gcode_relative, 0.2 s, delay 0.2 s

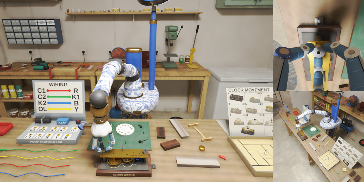R 684 -105 108, 0 -1 -100, -87 50 -1, 20, tips 0 -18 146, 15 9 146, -16 9 146. Base. Camera 1315 72 651, -93 -3 -38, -3 100 0

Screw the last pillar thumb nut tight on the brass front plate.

G91 G1 X-1.5 Y0.5 Z1.2 A0.0 B0.0 C0.0 S4.8
